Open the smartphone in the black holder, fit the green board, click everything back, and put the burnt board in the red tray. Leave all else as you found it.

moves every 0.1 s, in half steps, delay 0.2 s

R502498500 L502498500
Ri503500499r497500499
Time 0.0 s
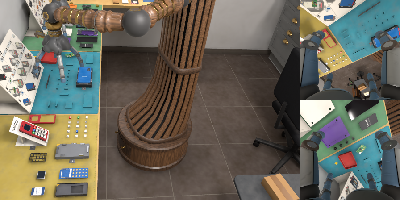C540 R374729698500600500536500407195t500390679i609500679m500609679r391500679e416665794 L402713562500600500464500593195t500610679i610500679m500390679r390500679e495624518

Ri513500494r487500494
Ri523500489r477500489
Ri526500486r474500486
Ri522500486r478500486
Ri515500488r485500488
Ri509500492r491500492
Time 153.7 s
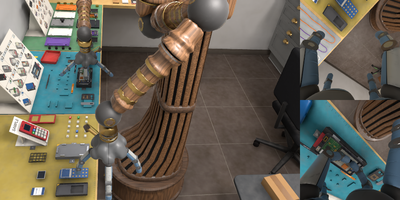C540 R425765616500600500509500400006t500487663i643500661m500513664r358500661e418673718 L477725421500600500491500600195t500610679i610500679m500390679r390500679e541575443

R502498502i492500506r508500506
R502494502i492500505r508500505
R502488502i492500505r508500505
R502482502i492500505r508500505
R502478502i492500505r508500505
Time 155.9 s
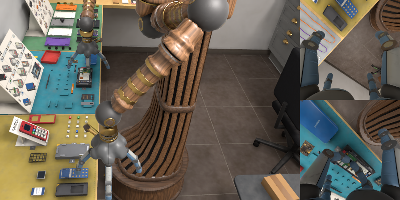C540 R425761636500600500510500401006t500487663i617500677m500513664r382500677e429662736 L477725421500600500491500600195t500610679i610500679m500390679r390500679e541575443

R502518502i499500500r502500500e502512498
R500512502r502500501e500508498
R500508502i499500501m500483486e500504500
R502506502e500502500
R502510502e500504500
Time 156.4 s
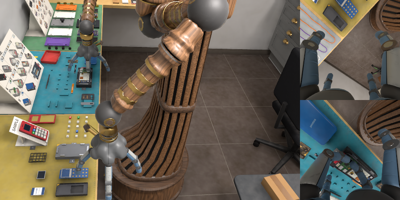C540 R425766636500600500510500401006t500487664i617500676m500512664r383500676e429664735 L477725421500600500491500600195t500610679i610500679m500390679r390500679e541575443

R502512502e500506500
R502514500e500508500
Re500510498
hold
R502508500498502500500m500484488r501500500
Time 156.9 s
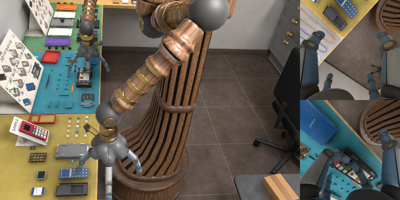C540 R425766636500600500510500401006t500487663i616500677m500513663r384500677e429665735 L477725421500600500491500600195t500610679i610500679m500390679r390500679e541575443

R502504500
R502500500
R502496500
R502496500
R502496500
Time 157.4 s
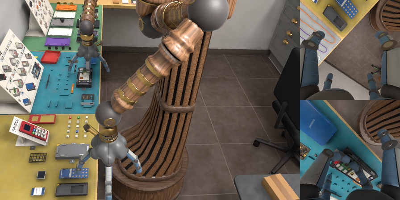C540 R425766636500600500509500400006t500487663i616500677m500512663r385500677e430665736 L477725421500600500491500600195t500610679i610500679m500390679r390500679e541576443

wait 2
Rt500506496m500491494
R502498500t500500499m500499500
Rt500499500m500501500
R502500500t500498500m500502500
Rt500497500m500504500
Rt500497500m500504500
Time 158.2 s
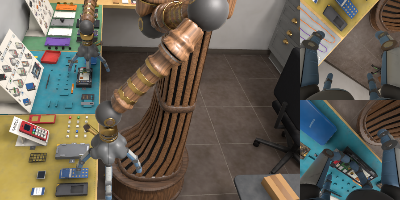C540 R425766636500600500509500400007t500486664i616500677m500512664r385500677e430665736 L477725421500600500491500600195t500610679i610500679m500390679r390500679e541575443

Ri509500496r491500496
Rt500499499i517500491m500502499r481500489
Rt500500499i517500490r480500489
Ri513500491r485500491
R502496502i512500491r489500492
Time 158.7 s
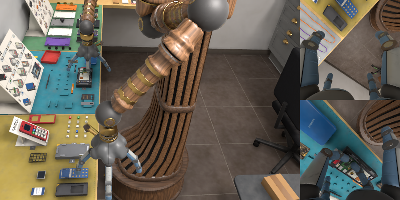C540 R425766636500600500509500400014t500483664i624500674m500516664r377500673e430665736 L477725421500600500491500600195t500610679i610500679m500390679r390500679e541575443

R502490502i511500492m500499500r492500493
R500484502i509500493r493500494
R500480502r495500496
R502484502500508500500i502500498
R502488502500516500500r499500499
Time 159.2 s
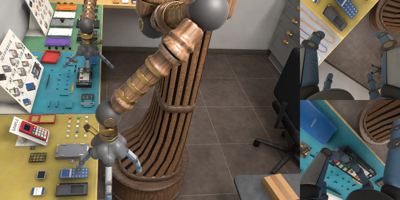C540 R425764636500600500509500400014t500483663i643500660m500516663r357500660e430664736 L477725421500600500491500600195t500610679i610500679m500390679r390500679e541575443

R502490502500526500500i501500499
R500488500502534500500r499500499
R500488498502536500500
R498488496500536500500
R496488496500536500500
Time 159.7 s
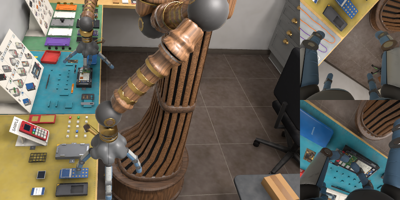C540 R425760636500600500487500401013t500483663i646500658m500516663r354500658e432666737 L477725421500600500491500600195t500610679i610500679m500390679r390500679e541575443

R496488494502536500500
R494488492502536500500e500522490
R492488490500538500500e502522488
R490492488500538500500
R490494488500536500500
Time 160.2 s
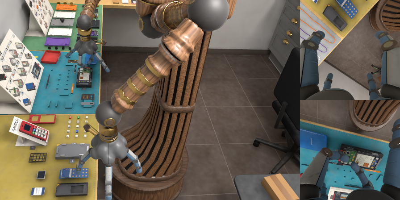C540 R423757634501600501453501412013t500483663i646500658m500516663r354500657e435673736 L477725421500600500491500600195t500610679i610500679m500390679r390500679e541575443

R492494488502536500500
R492496488502536500500
R492498488500536500500
R492498490500536500500
R492498492500536500500
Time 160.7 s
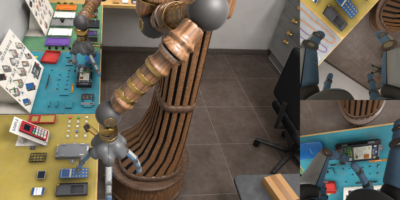C540 R420755630502600501425502434013t500483663i646500658m500516663r354500657e436681732 L477725421500600500491500600195t500610679i610500679m500390679r390500679e541575443

R494500492500536500500
R496500494500536500500
R496500494500536500500
R496498496502536500500
R496498496502534500500
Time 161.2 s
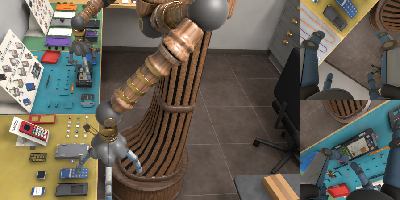C540 R418755627503600501408503461013t500483663i646500658m500516663r354500657e439690728 L477725421500600500491500600195t500610679i610500679m500390679r390500679e541575443

R498500498500528500500e504512494
R500500500500520500500e494494502
R500500500500510502500
hold
hold
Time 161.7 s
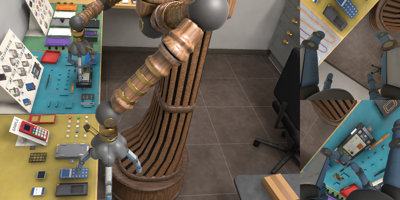C540 R417755626504600501401504490013t500483663i646500658m500516663r354500657e440694726 L477725421500600500491500600195t500610679i610500679m500390679r390500679e541575443

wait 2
R504510500
R504524494e498504494
R504536492
R504540494
R504534496
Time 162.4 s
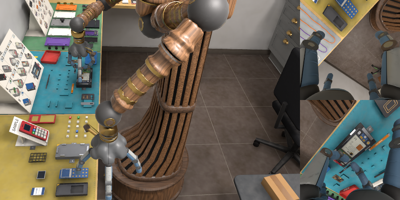C540 R417758625503600501401503490013t500483663i646500658m500516663r354500657e440694725 L477725421500600500491500600195t500610679i610500679m500390679r390500679e541575443

R502522500
R502510502
hold
hold
Rt500503500m500497500
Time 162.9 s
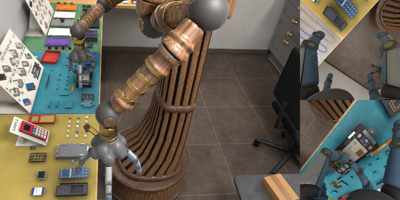C540 R417765624503600501401503490013t500483663i646500658m500516663r354500657e441697724 L477725421500600500491500600195t500610679i610500679m500390679r390500679e541575443

Rt500506500m500495500
Rm500495500
Rt500506500m500495500
Rt500505500m500495500
Rt500501499m500498499
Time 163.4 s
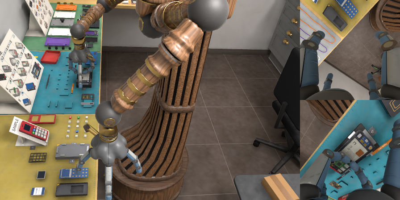C540 R417765624503600501401503490004t500488663i646500658m500512663r354500657e441697724 L477725421500600500491500600195t500610679i610500679m500390679r390500679e541575443

Rt500503496i497500503m500495495r503500503
Rt500504495i493500506m500493493r507500506
Ri493500506r507500506
Rt500505496i492500506m500492495r508500506
Ri492500506r508500506
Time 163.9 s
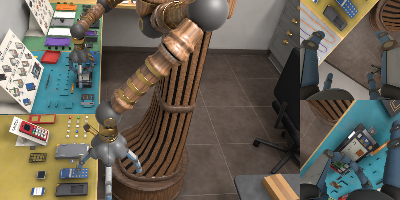C540 R417765624503600501401503490003t500489664i642500661m500511663r358500661e441697724 L477725421500600500491500600195t500610679i610500679m500390679r390500679e541575443

R502498502i492500506r508500506
R502496502i492500505r508500505
R500492502i492500505r508500505
R500486502i492500505m500492494r508500505
R502480502i492500505r508500505
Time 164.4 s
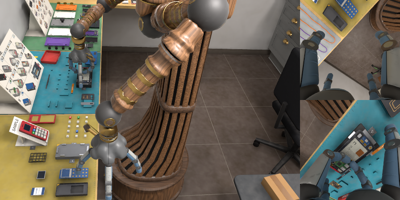C540 R417765624503600501401503490003t500489664i631500669m500511664r368500669e441697724 L477725421500600500491500600195t500610679i610500679m500390679r390500679e541575443

R504476504r509500505
R512480514500500498500
R523488523
R531496531
R535500535r502500501
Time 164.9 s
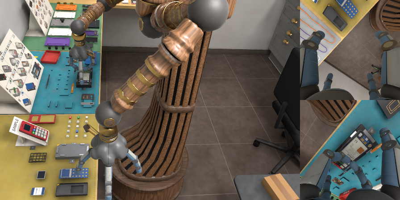C540 R419760625504600501401504490003t500489664i621500675m500511664r381500676e441696725 L477725421500600500491500600195t500610679i610500679m500390679r390500679e541575443

R529502529
R521504521
hold
hold
hold
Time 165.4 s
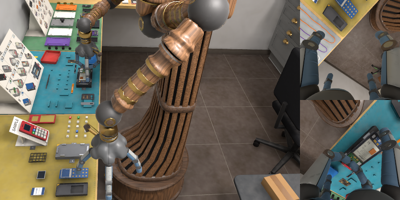C540 R426760632504600500401504490003t500489664i621500675m500511664r383500677e449694733 L477725421500600500491500600195t500610679i610500679m500390679r390500679e541575443

hold
hold
R502510504t500506496i501500499m500490493
R502522504t500509493i502500498m500486488r498500499
R502524502t500510492i501500499m500483486r500500499
R502518500i498500501
